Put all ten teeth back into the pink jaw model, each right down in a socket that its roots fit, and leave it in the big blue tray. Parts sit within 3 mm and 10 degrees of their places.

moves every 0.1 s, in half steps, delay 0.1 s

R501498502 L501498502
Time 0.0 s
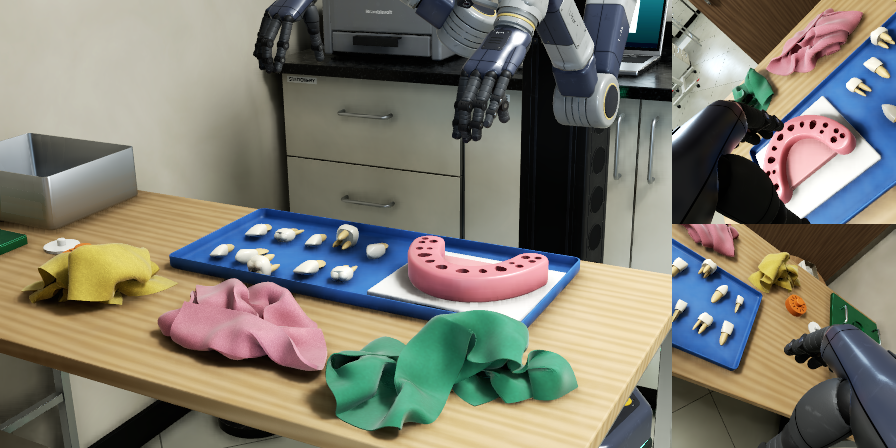C519 R478573680500600500435500424096t515488623i521606624m504606625r487607622l472604602e556562692 L549584597500600500565500576096t515512623i521394624m504394625r487393622l472396602e601590655

Lm500502500
Li498500500m500519499r500511501l500502501
Li496500500m500544485r500542494l502524507
Li495500500m501555462r502563467l506554496
R501500504 Lm502541456r503551448l507561468
Li498500500m502517469r502523457l505538455
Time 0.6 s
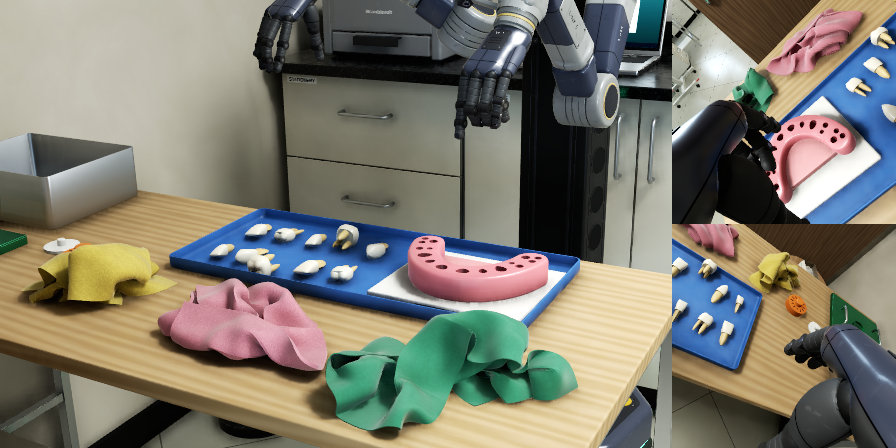C519 R478573680500600500435500424096t515488623i521606624m504606625r487607622l472604602e556562692 L549584597500600500565500576076t515512623i517395624m505448599r488450602l476438605e601590655

Lm501504488l501511465
Lm500501494l500500486
Lm500500496r500500498l500498495
Rm500498500 Lr500500498l500499497
Ri498500500m500481499r500489501l500498501 Lr500500498
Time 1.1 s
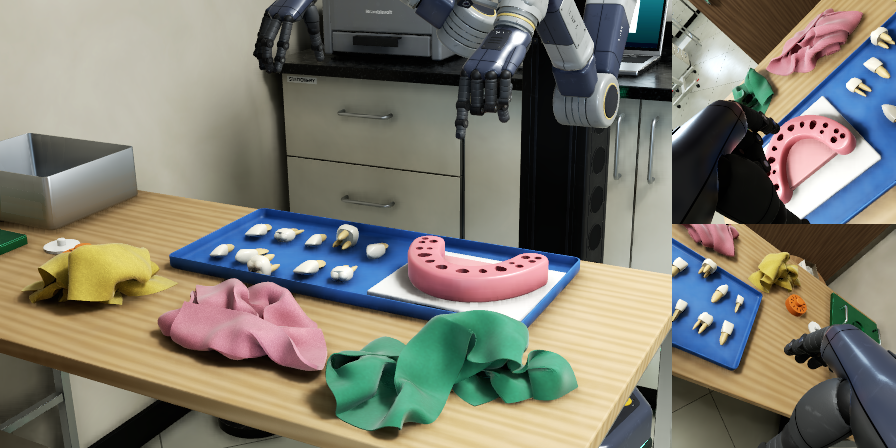C519 R478573680500600500435500424096t515488623i521606624m504606625r487607622l472604602e556562692 L549584597500600500565500576072t515512623i515394624m506456575r490461570l478461562e601590655

Ri496500500m500456485r500458494l502476507 Lm500500499r500500498l501500499
Ri495500500m502445462r502437467l506446496 Ll501500499
Rm502459456r503450448l507439468
Ri498500500m502483469r502477457l505462455 Lr500499499
Rl501489465
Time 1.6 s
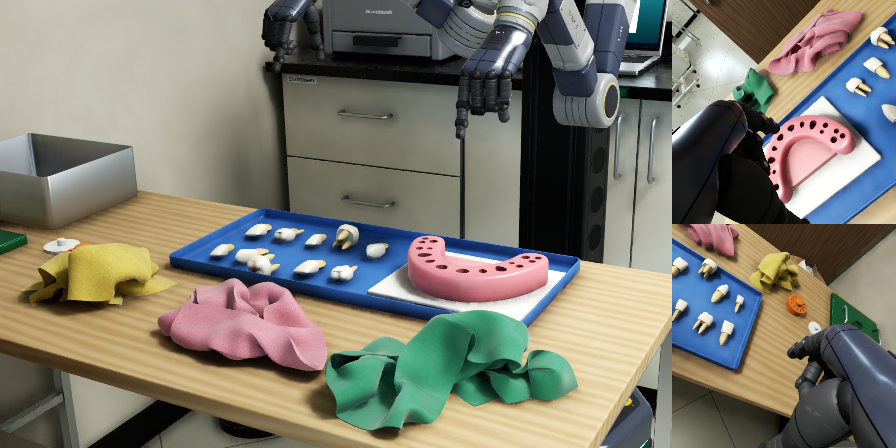C519 R478573680500600500435500424072t515488623i516604624m506545585r490540580l478541586e556562692 L549584597500600500565500576072t515512623i515394624m506456574r490461567l479461560e601590655

Rm500499494l500500486 Lr500499499
Rm500500496r500500498l500502495
Rr500500498l500501497 B503500501
Rr500500498 B511499503
Rr500500498l501500499 B521498505
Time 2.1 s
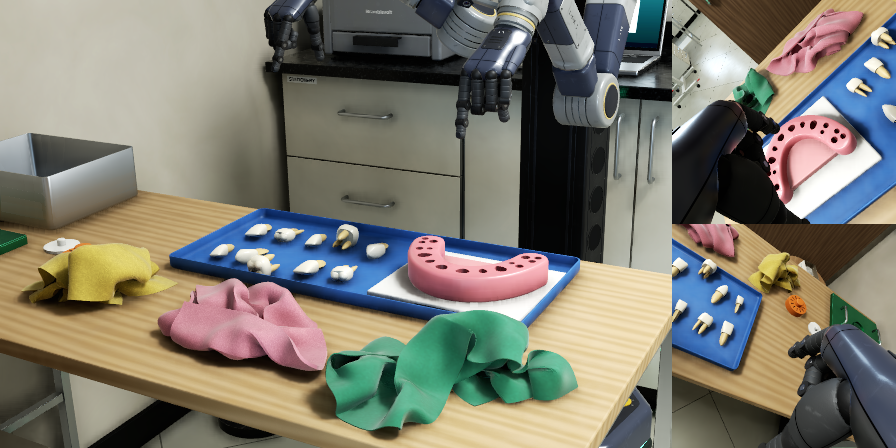C519 R478573680500600500435500424072t515488623i515605624m506544575r490539569l478539561e556562691 L549584597500600500565500576072t515512623i515394624m506456574r490460566l479461560e601590654

Rl501500499 B531497508
B539497511
Rr500501499 B546496512
B550496513
Rr500501499 B552496514
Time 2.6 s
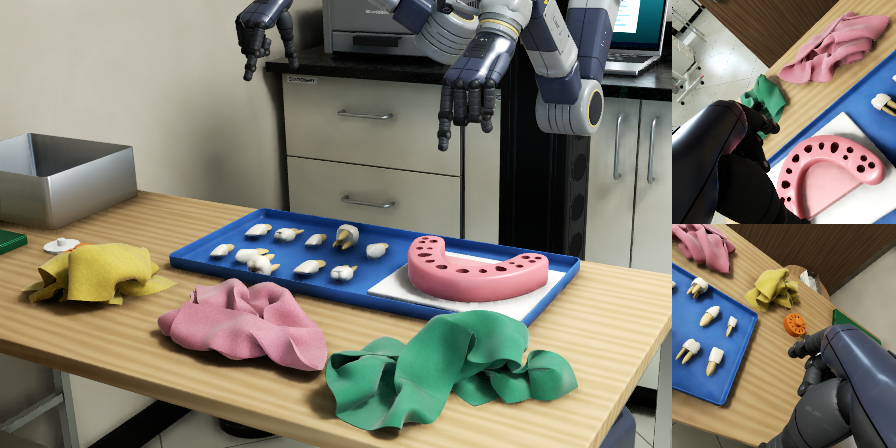C519 R466573661500600500438500421072t515488623i515605624m506544575r490540567l479539560e544562677 L539585580500600500562500579072t515512623i515394624m506456574r490460566l479461560e591590642

B552496514
B549496513
B544496512
B538497510
B529498508
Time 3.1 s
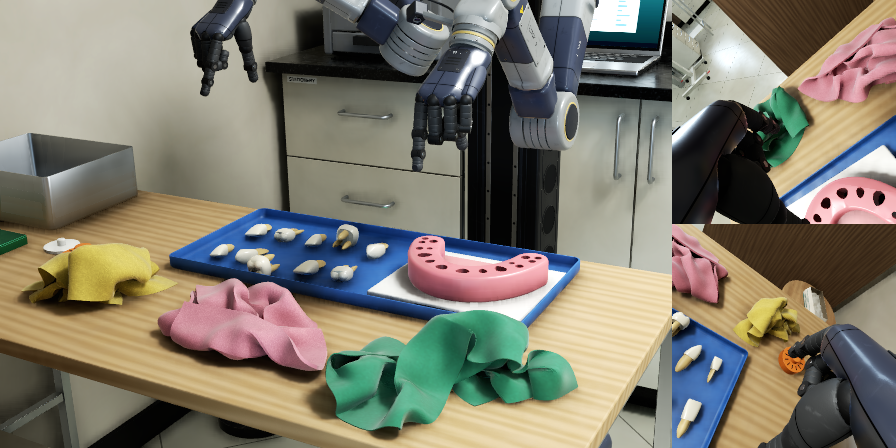C519 R451573635500600500442501418072t515488623i515605624m506544575r490540566l479539560e529562655 L528585558500600500558500582072t515512623i515394624m506456574r490460566l479461560e577590622

B519498505
B509499502
hold
hold
hold
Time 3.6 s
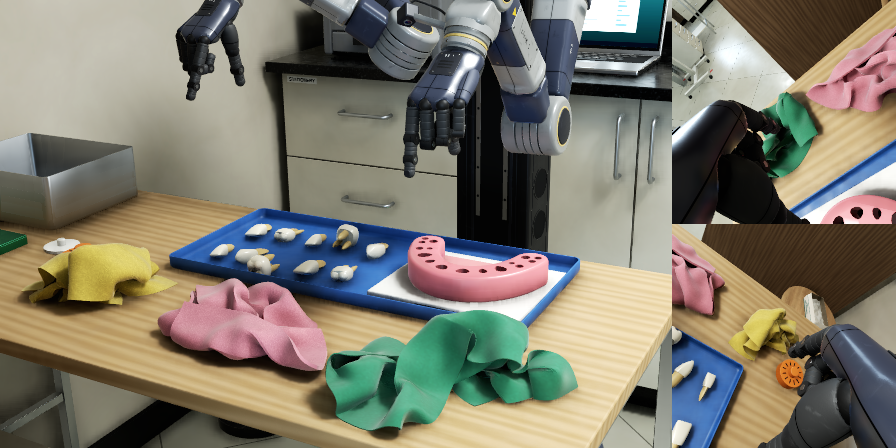C519 R448573629500600500443500418072t515488623i515606624m506544575r490540566l479539560e524562648 L526584553500600500557500582072t515512623i515394624m506456574r490460566l479461560e572590615

hold
hold
hold
L501498504
hold
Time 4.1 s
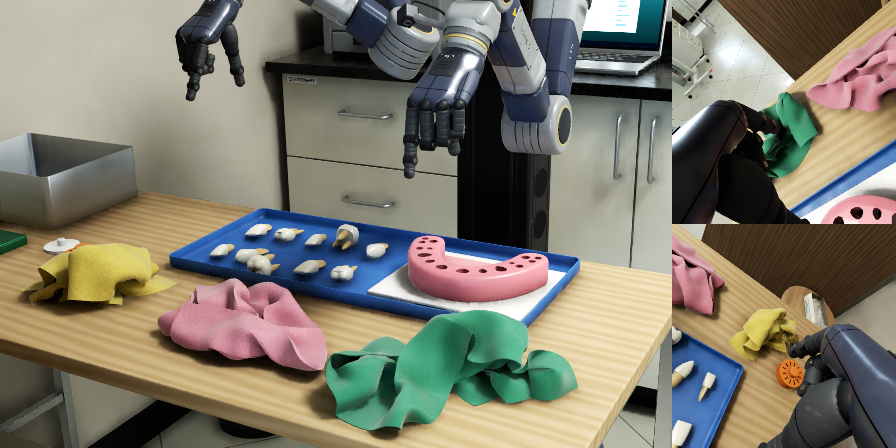C519 R447573628500600500443500418072t515488623i515606624m506544575r490540566l479539560e524562648 L526584553500600500557500582072t515512623i515394624m506456574r490460566l479461560e572590615

hold
hold
R501506502e498506501 L501506502e499506498
R501520502e498520501 L501520502e499520498
R501536502e498536501 L501536502e500534500
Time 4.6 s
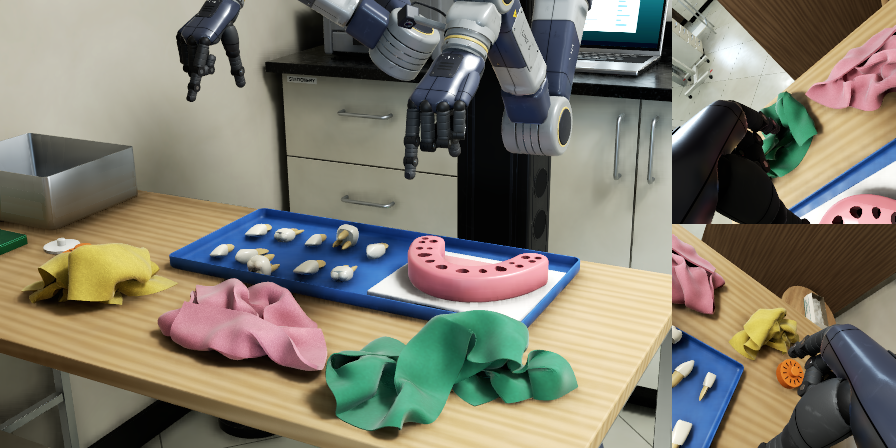C519 R448574629500600500443500418072t515488623i515606624m506544575r490540566l479539560e524562648 L526586553500600500557500582072t515512623i515394624m506456574r490460566l479461560e572590615

R501548502e501546502 L501546502e501544504
R501552502e501550504 L501552502e502546506
R499544502e500544500 L501544502e501542502
R499538504e498538499 L501538502e499540498
R501538504e498540499 L501536502e499540498
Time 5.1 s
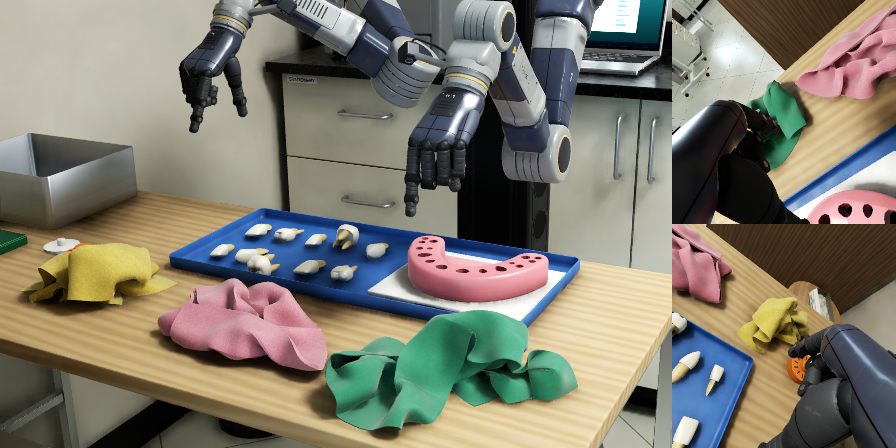C519 R448587629500600500443500418072t515488623i515606624m506544575r490540566l479539560e524574649 L526598553500600500557500582072t515512623i515394624m506456574r490460566l479461560e573602616

R501540502e500540500 L499538504e499540498
R501532502e497536497 L499532504e496536495
R501518502e496522493 L501518502e495526491
Re496508495 Le496510495
R501498502
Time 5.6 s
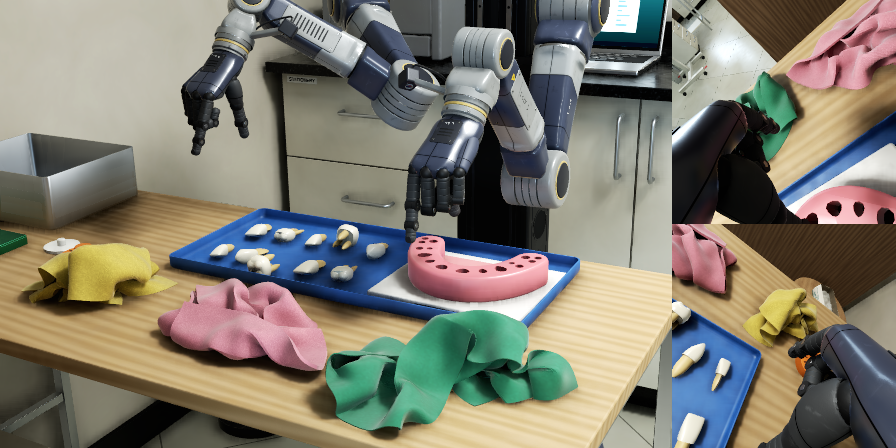C519 R448595629500600500443500418072t515488623i515606624m506544575r490540566l479539560e524583648 L526606553500600500557500582072t515512623i515394624m506456574r490460566l479461560e572612615

hold
hold
hold
L501498502
L496490501496502501500
L492474502492508500500e503492489
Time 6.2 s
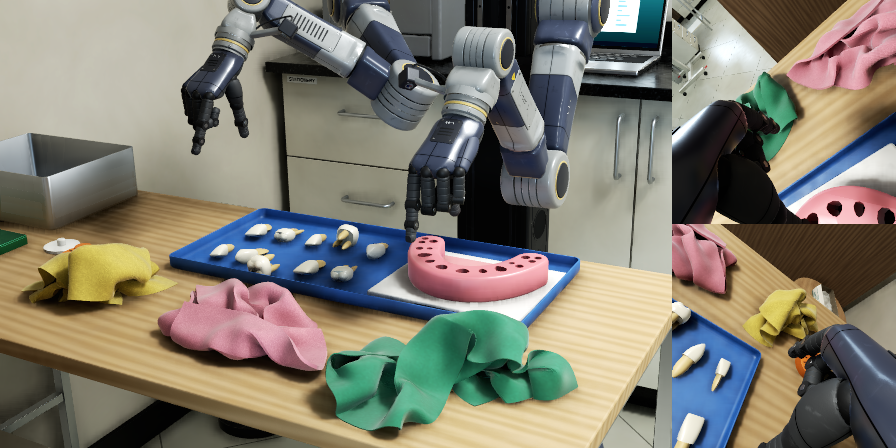C519 R448595629500600500443500418072t515488623i515606624m506544575r490540566l479539560e524583648 L526606553500600500557500582072t515512623i515394624m506456574r490460566l479461560e572611615

L487460504485512500500e507488479
L482448503479516498500e509486473
L479440506474520497500e510482468
L476430511472524496500e514476463
L474426518467528493500e520472459
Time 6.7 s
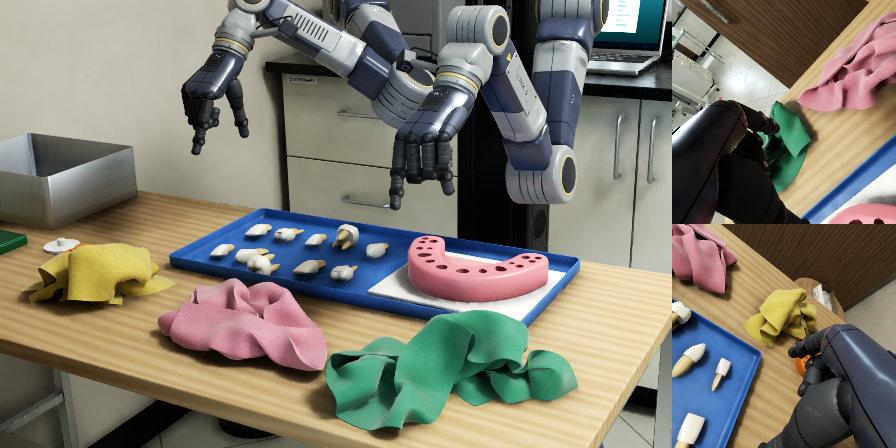C519 R448595629500600500443500418072t515488623i515606624m506544575r490540566l479539560e524583648 L522595553500599484567511574072t515512623i515394624m506456574r490460566l479461560e574608610

L474428526464532490500e525468455
L476434534463534486500e528466452
L480444539462536482500e534460453
L482458545460536478500e541456453
L487474549463536473500e546452456
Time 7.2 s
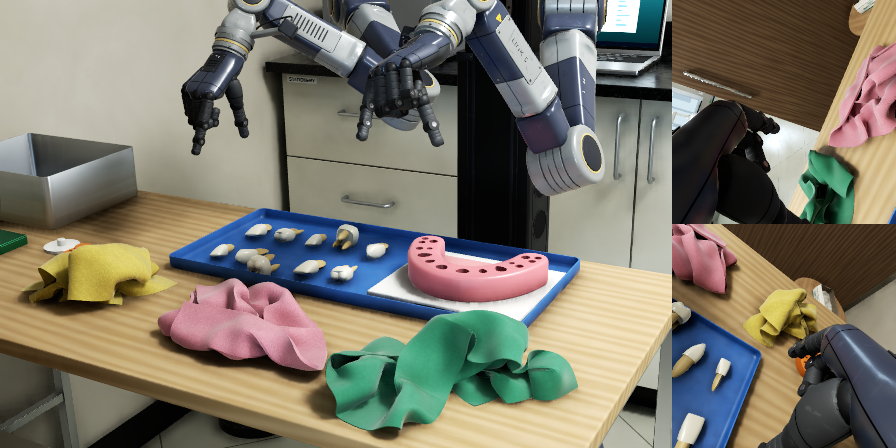C519 R448595629500600500443500418072t515488623i515606624m506544575r490540566l479539560e524583648 L515576558502588452587522544072t515512623i515394624m506456574r490460566l479461560e581599597

L496492551465536466500e547450460
L504510549469536463500e550448463
L511526545473534462500e553450468
L520538540478530459500e551450473
L529548537482526459500e550450479
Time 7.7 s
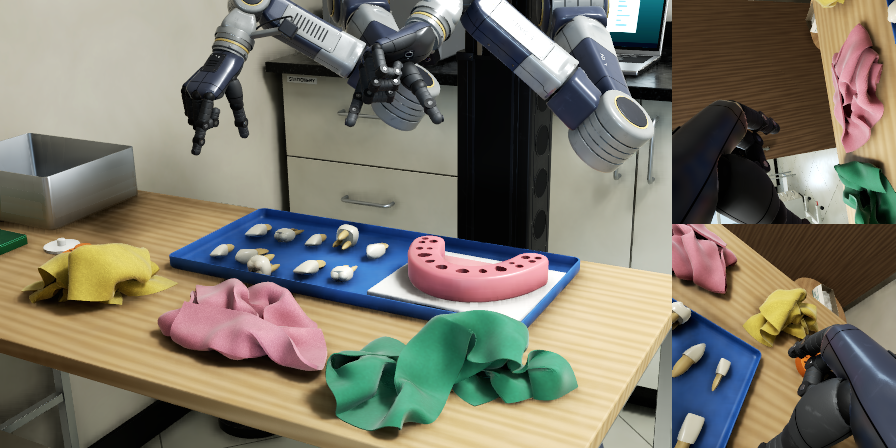C519 R448595629500600500443500418072t515488623i515606624m506544575r490540566l479539560e524583648 L515575570506566425600500507072t515512623i515394624m506456574r490460566l479461560e594585587

L536552531487524460500e549452484
L541552526489520462500e544456487
L541550521492516465500e537462491
L541544520498514470500e532466495
L535536515499510475500e526472497
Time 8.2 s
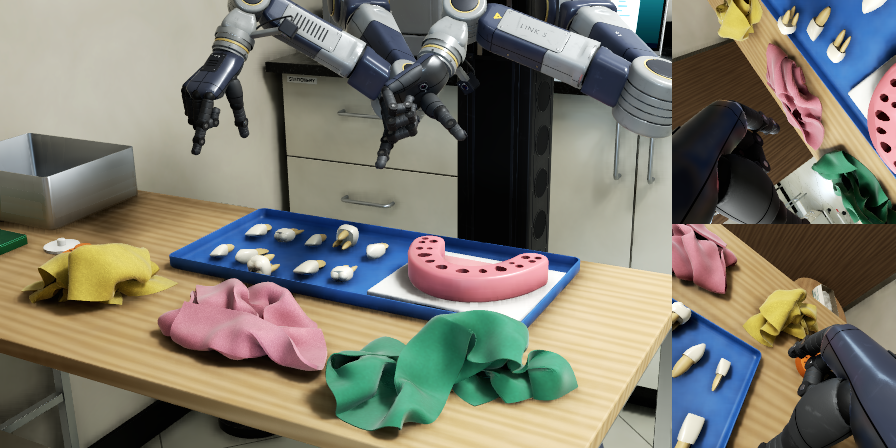C519 R448595629500600500443500418072t515488623i515606624m506544575r490540566l479539560e524583648 L525589577511552415592464489072t515512623i515394624m506456574r490460566l479461560e607573583

L528526511499506482500e518484499
L519514507501504489500e511490501
L508506506501502496500
hold
hold
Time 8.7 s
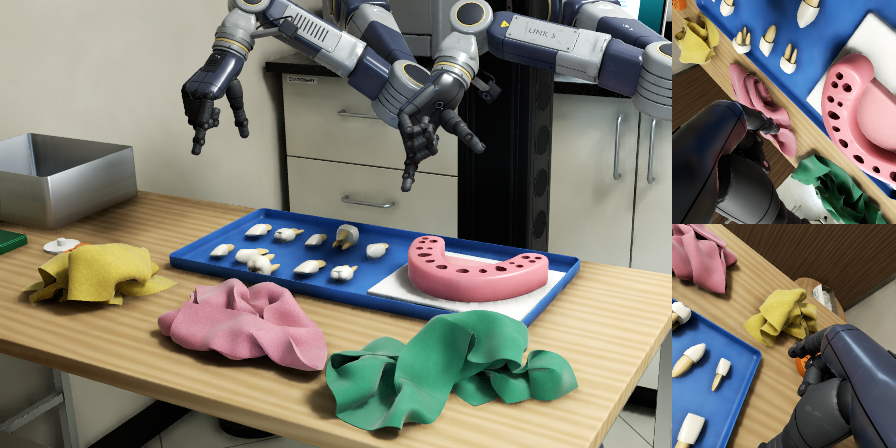C519 R448595629500600500443500418072t515488623i515606624m506544575r490540566l479539560e524583648 L531595579513550414585450484072t515512623i515394624m506456574r490460566l479461560e612568583

hold
L501498502
hold
R500496500
R498492494497496503500
R498486486493492506500e492504502
R498478478491488507500e488506501
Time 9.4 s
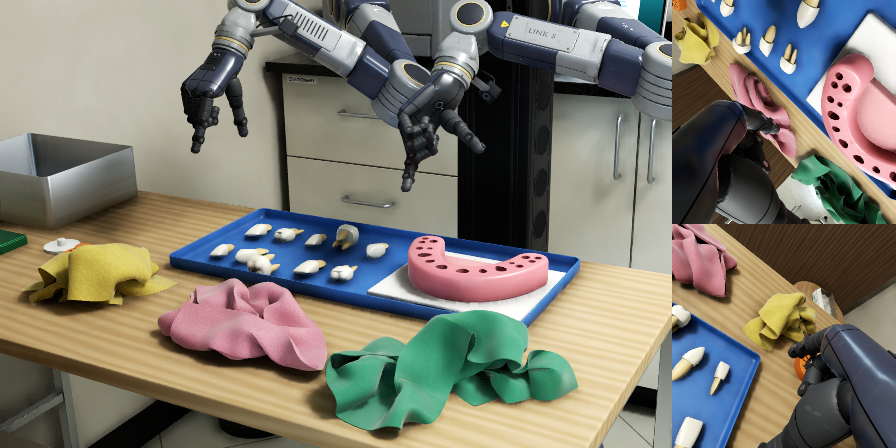C519 R447593627498600499445498417072t515488623i515606624m506544575r490540566l479539560e524583647 L531595579513550414585450484072t515512623i515394624m506456574r490460566l479461560e612568583

R498470471490486509500e484506501
R500464463487482512500e481508499
R502458458485478515500e477510500
R507452452484472517500e475510501
R514446446485468519500e471510502
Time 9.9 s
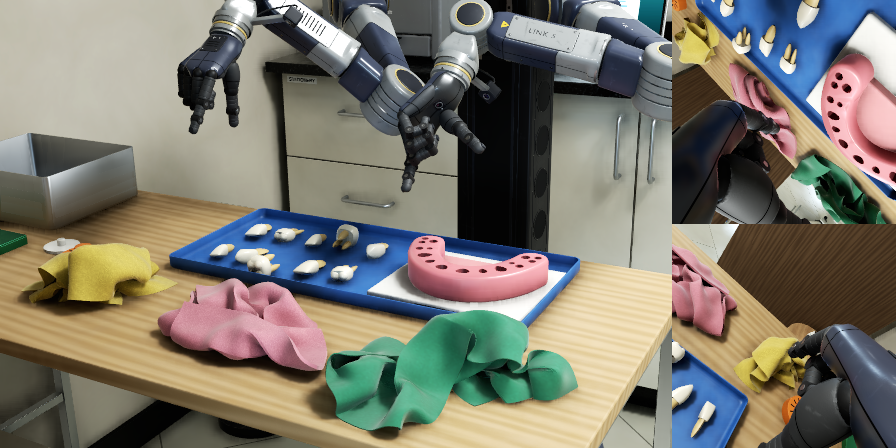C519 R447584616489599487461484409072t515488623i515606624m506544575r490540566l479539560e519585648 L531595579513550414585450484072t515512623i515394624m506456574r490460566l479461560e612568583

R521444444483464520500e470510502
R530446444483460520500e466512504
R540448445485456521500e464514504
R551450446486452523500e460514507
R562456449488448522500e459516510
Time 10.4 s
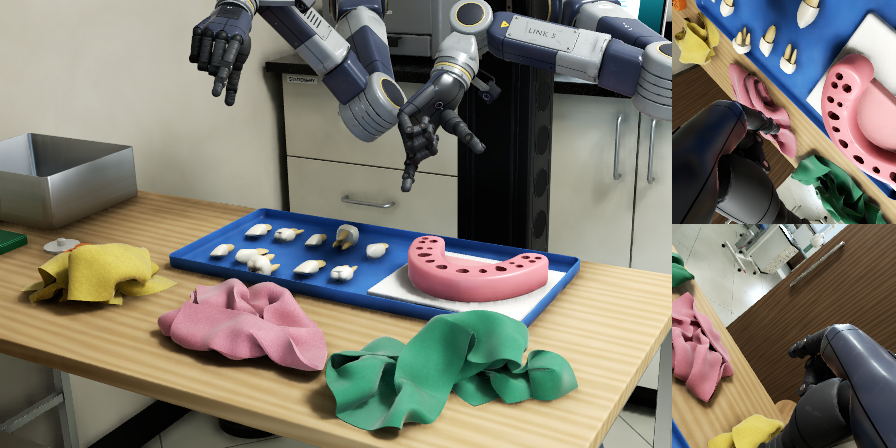C519 R455569600479592467501467406072t515488623i515606624m506544575r490540566l479539560e511588648 L531595579513550414585450484072t515512623i515394624m506456574r490460566l479461560e612568583

R572466454490446522500e457516510
R580478460494442523500e456516513
R587490469495440520500e454514515
R592498480499440517500e451514516
R588498489501446512500e446508515
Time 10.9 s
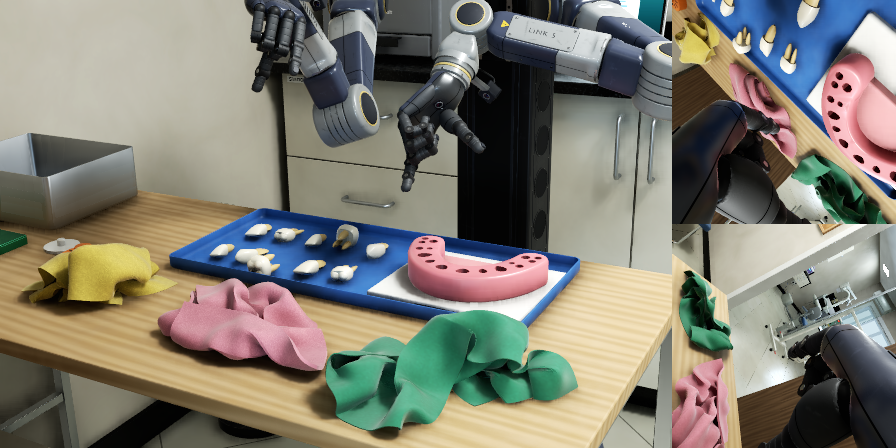C519 R477563588482585451555467423072t515488623i515606624m506544575r490540566l479539560e499592651 L531595579513550414585450484072t515512623i515394624m506456574r490460566l479461560e612568583

R576490495502458508500e443498512
R562482499503474503500e441490511
R552480500504488501500e436482510
R545486504508496500500e436478510
R541498507512498499500e437476514
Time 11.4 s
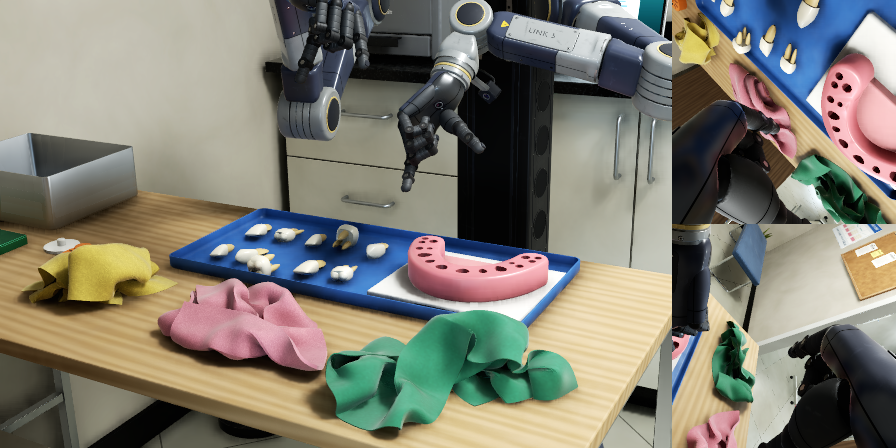C519 R495560586490587451576475440072t515488623i515606624m506544575r490540566l479539560e483591654 L531595579513550414585450484072t515512623i515394624m506456574r490460566l479461560e612568583

R538512508516500499500e437474518
R530526512520502498500e440474521
R525540516522504498500e440474523
R518550520527506499500e443474527
R509558523530508498500e446472528
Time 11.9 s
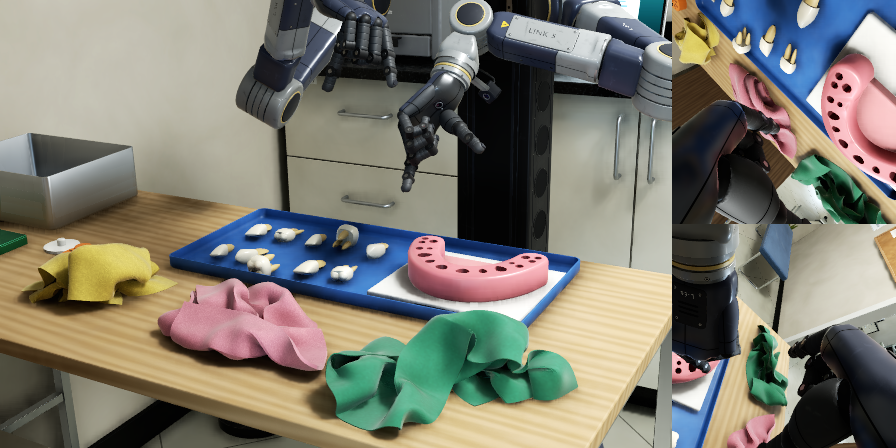C519 R504567590489594469575487435072t515488623i515606624m506544575r490540566l479539560e466583659 L531595579513550414585450484072t515512623i515394624m506456574r490460566l479461560e612568583

R503564526530510498500e449472531
R497570532532508497500e452476535
R490570536533506499500e455472534
R483568542533502499500e456470535
R480562547532494495500e459468537
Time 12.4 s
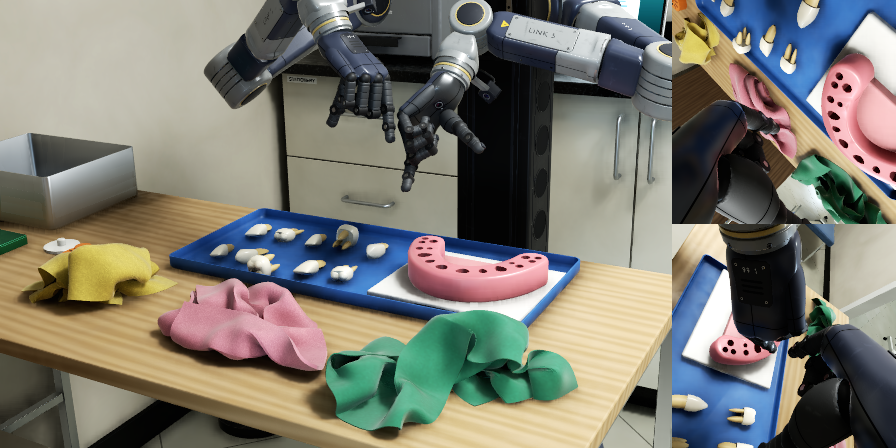C519 R503586599489599500570508429072t515488623i515606624m506544575r490540566l479539560e453576667 L531595579513550414585450484072t515512623i515394624m506456574r490460566l479461560e612568583

R478550548529486492500e466474535
R482534545522480490500e473478530
R486520539515476487500e479484527
R490510532508476485500e483486521
R491504526504478486500e485484519
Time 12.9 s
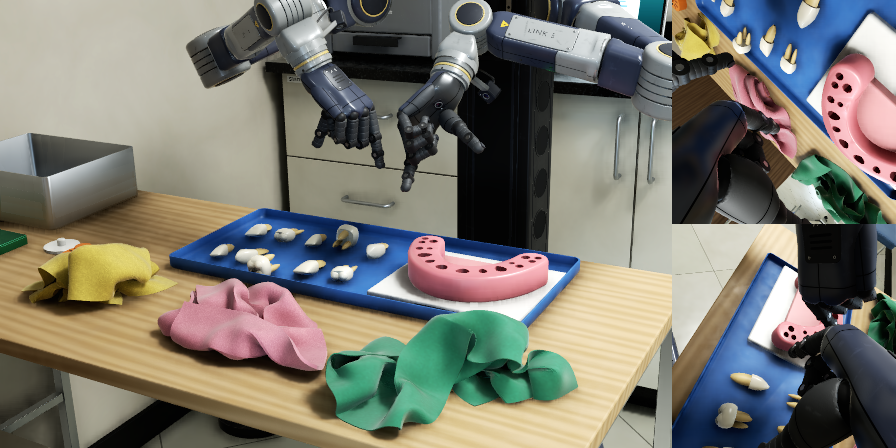C519 R499597611496598519581515444072t515488623i515606624m506544575r490540566l479539560e444569676 L531595579513550414585450484072t515512623i515394624m506456574r490460566l479461560e612568583

R491500521502482487500e489486513
R494498516501484487500e493490510
R496498514501488489500e494492508 L501500502
R497498511500492492500e495494505
R498496507498494494500e497494503
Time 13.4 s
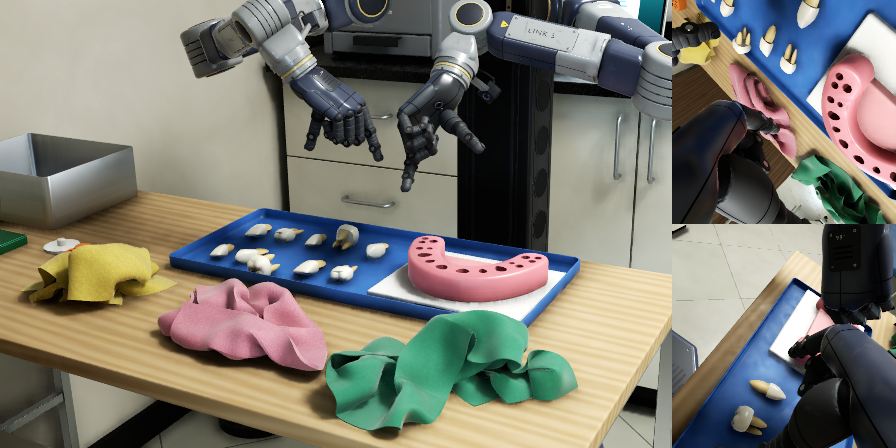C519 R497597615504598521590506457072t515488623i515606624m506544575r490540566l479539560e441566681 L531595579513550414585450484072t515512623i515394624m506456574r490460566l479461560e612568583

R499496504499496496500
hold
hold
R501500502
hold
hold
R501500504
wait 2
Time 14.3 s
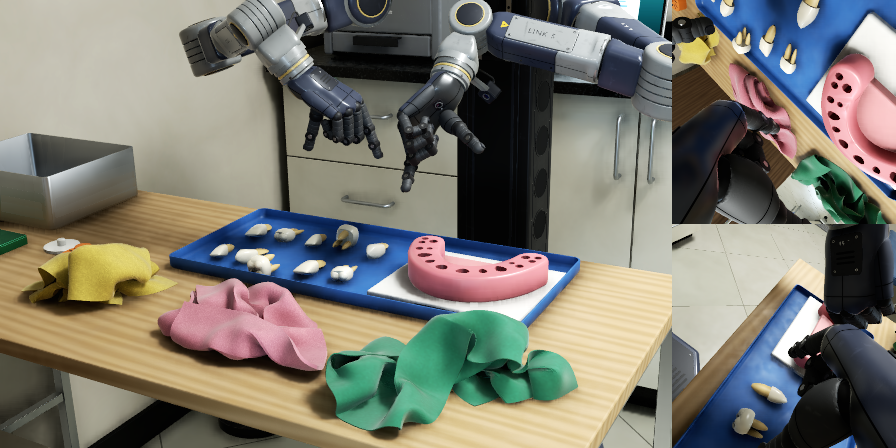C519 R497597616505598521591504459072t515488623i515606624m506544575r490540566l479539560e440565682 L531595579513550414585450484072t515512623i515394624m506456574r490460566l479461560e612568583

hold
R501526502t500507502i500493502 Lt500493502i500507502
R501558502t500512501i500489501 Lt500488501i500511501
R501578504t500511501i500489501e507536509 Lt500489501i500511501
R501584504t500511500i500488500 Lt500489500i500512500
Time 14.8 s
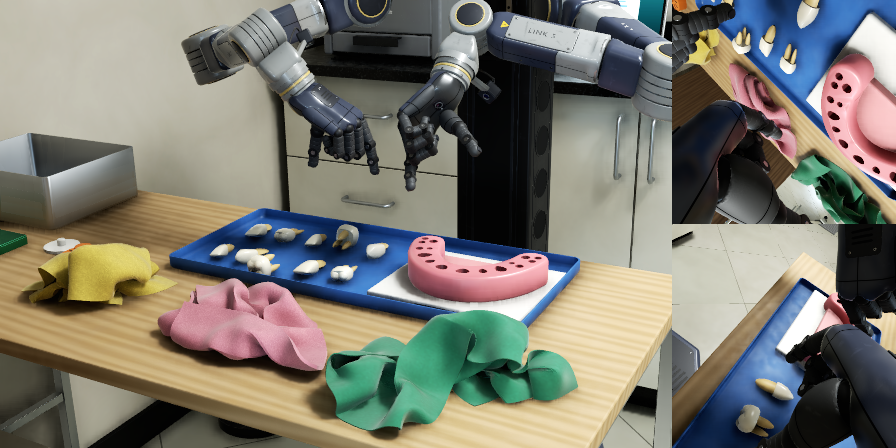C519 R497605616506598521591504459058t515497625i515596626m506544575r490540566l479539560e441569682 L531595579513550414585450484058t515503625i515404626m506456574r490460566l479461560e612568583

R501570502501500502500t500510500i500488500 Lt500490500i500512500
R501548502t500512500i500488500 Lt500488500i500512500
R501524502t500511500i500495500 Lt500489500i500505500
Rt500503500i500495500 Lt500497500i500505500
Rt500502500 Lt500497500
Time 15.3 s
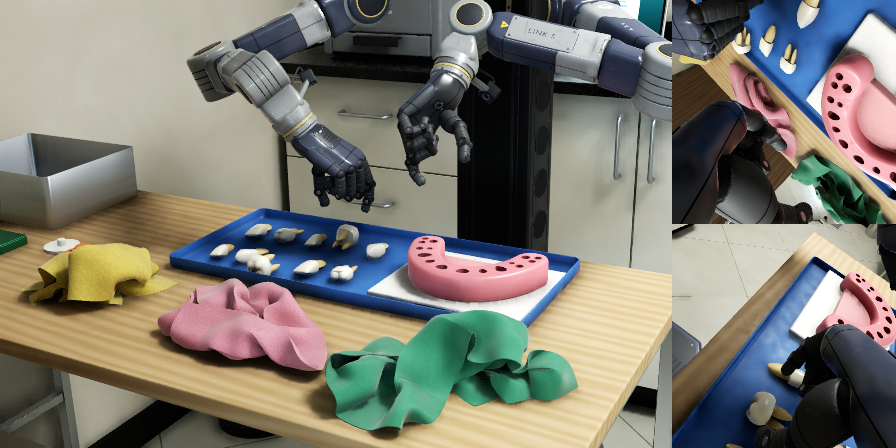C519 R497619616505598521591504459035t515513625i516581625m506544575r490540566l479539560e442576684 L531595579513550414585450484035t515487625i516419625m506456574r490460566l479461560e612568583

Rt500498500i499500500 Lt500501500i500502500
Rt500504500i500496500m500500499r500500499l500500499 Lt500495499i500505499m500500499r500500498l500500499
Rt500502500i500499500l500499500 Lt500500499i500501500m500501500r500500499l500501500
R502498501t500503500i500496500 L501498504t500495500i500505500m500500499r500500499l500500499
Ri500501500l500500501 Lt500501500i500498500m500500501r500500501l500500501
Rm500500501
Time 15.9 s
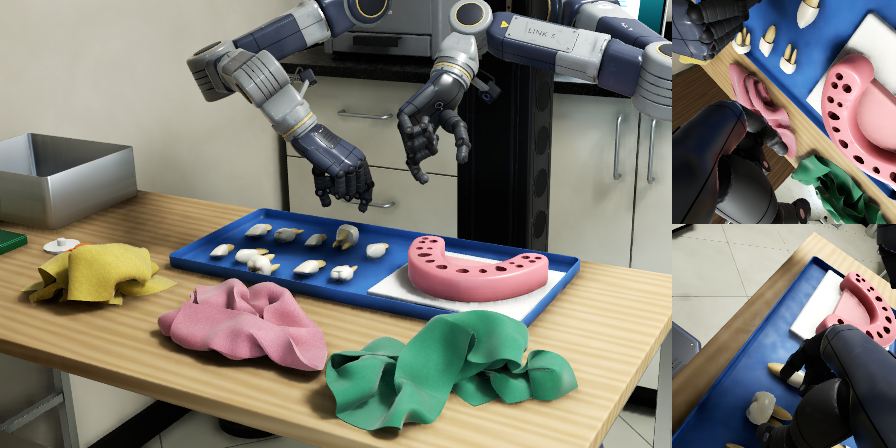C519 R497619616505598521591504459031t515515625i515577625m506544574r490540566l479539559e442576684 L531595580513550414585450484030t515485624i516424625m506457574r490460565l479461559e612568583

R501498502
L501498502
hold
R501510502499500498500 L498498509499502498500
R500532500 L495500518499506496500
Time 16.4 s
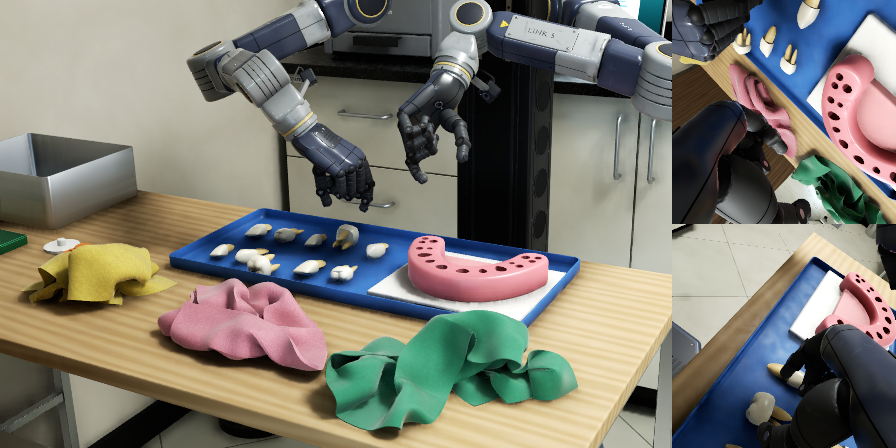C519 R497619616505598521591504459031t515515625i515578625m506544575r490540566l478539560e442576684 L531595580513550414585450484031t515485624i516422625m506457575r490460566l478461560e612568583

R498544499499500498500e507518502 L491502527498512492500
R500542500e507516502 L490504536497518488500
R501534502t500503500i500497500m500500499l500500499e507514502 L487506541494522487500
R501530502t500508499i500493499m500500498r500500499l500500498e505512503 L486506546494524485500
R501522502t500505500i500495500m500499500r500500501l501500500 L486506546496524485500
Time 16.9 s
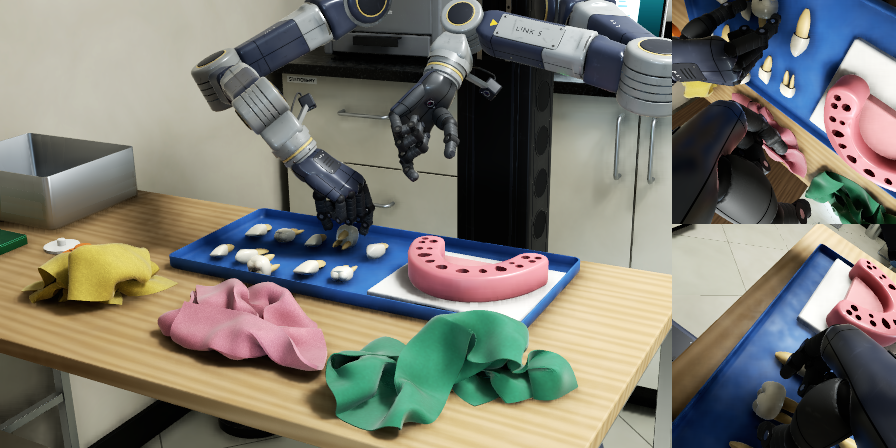C519 R497629616506598521591503459029t515517625i515577625m506544574r490540566l478539559e444581685 L528596588504546411577442473031t515485624i516422625m506457575r490460566l478461560e605566581

R501514502t500505500i500496500m500500501r500500501 L484506546496522485500
R501508502t500503500i500496500m500500501 L484506546496522485500
Rt500504500i500495500 L485508548496522487500
Rt500504500 L484506546496524487500
Rt499500500i499500500 L484506546496524485500
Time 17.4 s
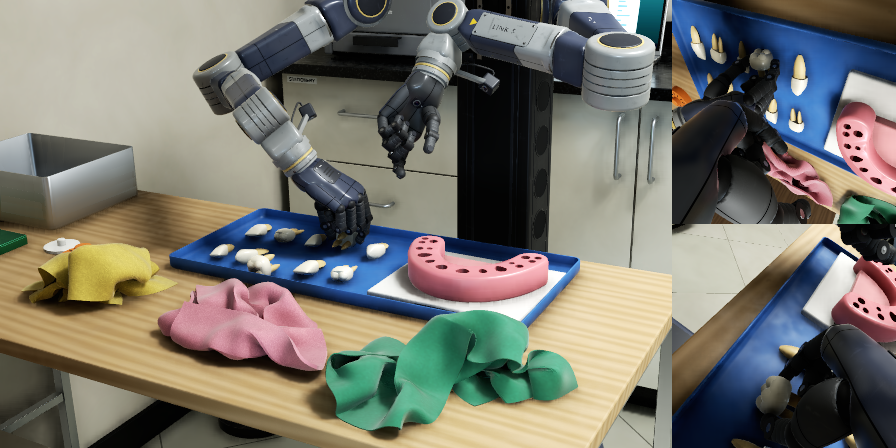C519 R497633616506598521591503459019t515524625i515570625m506543574r490540566l479539560e445582686 L523598600491543410560431461031t515485624i516422625m506457575r490460566l478461560e592563579

R501494502t500504499i500496499m500500499r500500499l500500499 L484508544496522485500
R501486502t500509498i501491498m500500497r500500497l500500497 L484508544496522487500
R502476499504500499500t501511497i501489497 L484508544496522487500
R502470499510496497500m500500497r500500497l501500497 L484506544496524487500
R504464499515492494500t501511498i501489498m500500497r500500497l501501497 L484508544496524485500
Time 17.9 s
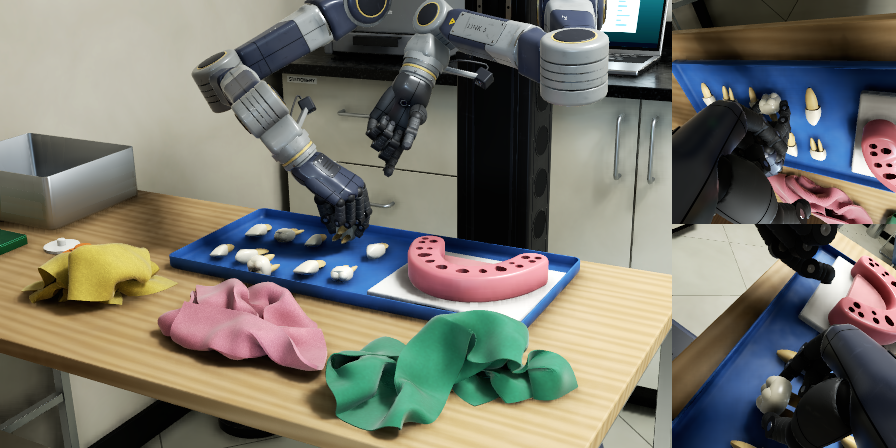C519 R497630616506597522591503459017t515525624i515569625m506543572r490540564l479539557e444581685 L518600611479541412543423453031t515485624i516422625m506457575r490460566l478461560e578561580

R505456496522490490500m500500497 L484508544496522485500
R509450495528488488500m500500497r500500497l500500498 L483510542496522487500e452488516
R515446496528488490500m500500497r500500497l500500498 L482510540496524487500
R524450495528488490500 L481512537496524485500
R528458496528488490500m500500497r500501498l500501498e534474443 L482512532496522485500
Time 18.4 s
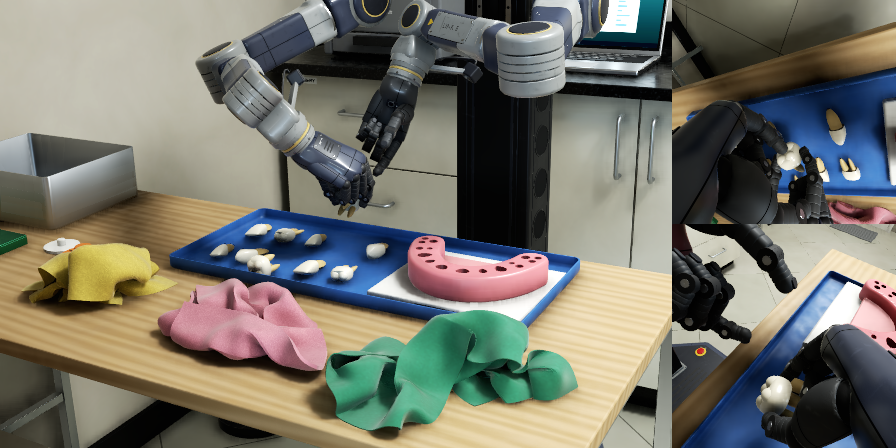C519 R499616615512588545595503470016t515525624i515569625m506544567r490540559l479540553e448575673 L511603624464542417518416450031t515485624i516422625m506457575r490460566l478461560e564559584

R527470499524488491500 L485512521497520488500
R522482498521490492500 L490512507499518490500
R516490499515494494500m500501498r500501499l500501499 L496508499500512492500
R508496500 L499502498
hold
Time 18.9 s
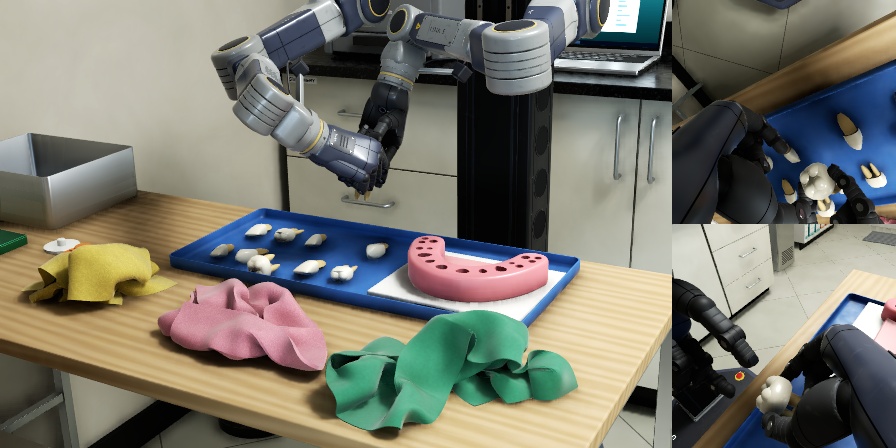C519 R505610615514577562598500478017t515525624i515569625m506544563r490541557l478541552e456571661 L508606627456544422502413450031t515485624i516422625m506457575r490460566l478461560e559558587

Rr499501499
hold
hold
L499506488501500502500
L495510474
